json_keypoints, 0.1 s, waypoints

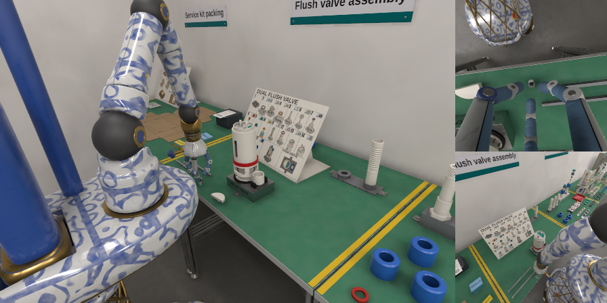R 348 204 49, 0 -1 -100, 62 78 -1, 27, tips 0 -22 146, 19 11 146, -19 11 146. Base. Camera -74 -606 593, 51 73 -45, 79 -60 -8
{"arm": {"points": [348.1, 204.7, 169.1, 332.9, 185.5, 49.2, 362.5, 222.6, 48.9], "thumb": [0.0, -21.6, 146.2], "index": [18.5, 11.2, 146.1], "middle": [-19.2, 10.7, 146.3]}, "base": [0.0, 0.0, 0.000]}

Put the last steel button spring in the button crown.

{"arm": {"points": [348.3, 203.8, 165.1, 333.2, 185.8, 45.1, 362.2, 222.3, 45.0], "thumb": [0.0, -21.7, 146.1], "index": [18.6, 11.3, 146.1], "middle": [-19.4, 10.7, 146.3]}, "base": [-0.4, 0.1, 0.000]}
